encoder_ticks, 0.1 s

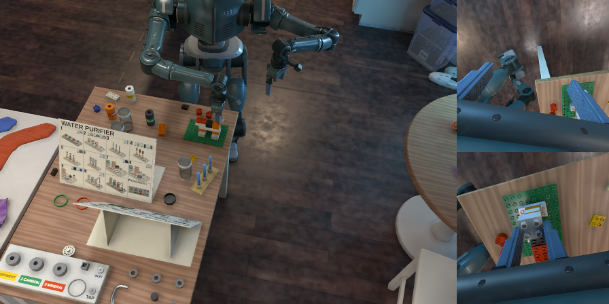R joints 85 8 -92 85 -96 86 -1, 451 31 135, 1 0 -100, 97 -23 1, 31. L joints 72 68 -57 127 94 -107 -66, 347 277 242, 0 0 -100, 83 -56 0, 110. Torso joints 379. Base. Camera 1677 15 1567, -58 3 -81, 0 100 4
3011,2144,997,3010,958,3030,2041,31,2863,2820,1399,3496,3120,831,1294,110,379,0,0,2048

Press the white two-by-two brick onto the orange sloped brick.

3006,2148,999,3007,960,3024,2029,0,2863,2819,1399,3496,3120,831,1294,110,379,0,0,2048
